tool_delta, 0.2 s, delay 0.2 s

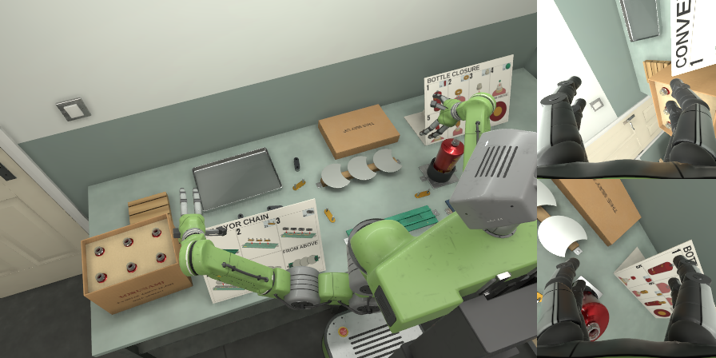R 560 1030 989, -16 77 62, 36 -54 76, 126, tips 18 -74 147, 18 74 147, -18 74 147, -18 -74 147. L -292 928 536, -33 54 78, -15 78 -61, 125, tips 18 70 148, 18 -72 147, -18 -72 147, -18 71 147. Base. Camera 1297, -5 82 58, 100 6 0

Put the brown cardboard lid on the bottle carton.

R521510517504506462500i500500500m500500500 L594436537505510520501t500505499i500497500m500497500r500503500 B500500500
